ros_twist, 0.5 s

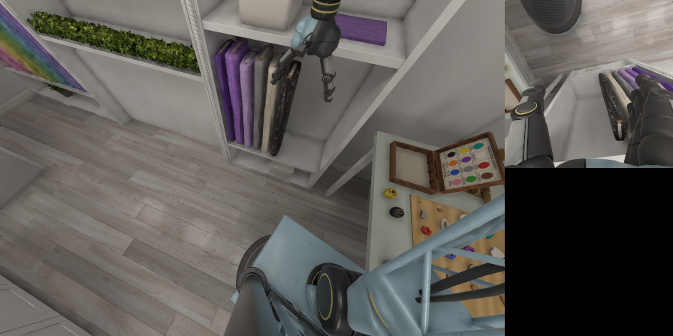R 490 410 365, 0 0 -100, 0 100 0, 152, tips 0 -92 176, 30 90 178, 0 90 178, -30 90 178. Base. Head 37 61. Camera -8 242 713, 38 29 -88, 60 -80 0

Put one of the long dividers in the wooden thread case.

twist: {linear: {x: 0.003, y: -0.003, z: 0.000}, angular: {x: 0.00, y: 0.00, z: 0.00}}
gripper: {position: 0.152}
thumb: {thumb_x: 0.000, thumb_y: 0.000, thumb_z: 0.000}
index: {index_x: 0.000, index_y: 0.000, index_z: 0.000}
middle: {middle_x: 0.000, middle_y: 0.000, middle_z: 0.000}
ring: {ring_x: 0.000, ring_y: 0.000, ring_z: 0.000}
cmd_vel: {linear: {x: 0.000, y: 0.000}, angular: {z: -0.401}}
head: {pan: 0.00, tilt: 0.00}
